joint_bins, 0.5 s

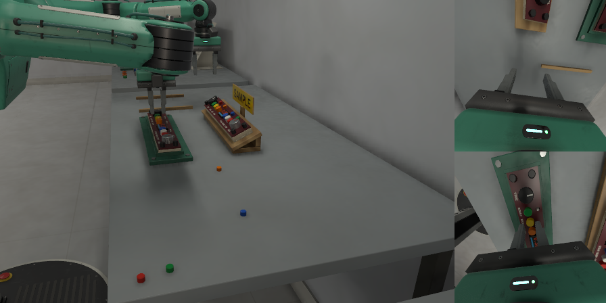R joints 82 5 -92 97 -98 88 2, 479 104 870, -1 0 -100, 100 -1 -1, 23. L joints 86 45 -83 83 86 -93 -56, 677 311 944, 0 0 -100, -100 7 0, 60. Torso joints 592. Base. Camera 374 -1029 1179, 26 89 -37, 96 -28 0

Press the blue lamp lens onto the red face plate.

129 174 129 158 128 126 119 69 128 128 128 128 128 128 128 138 128 128 128 128
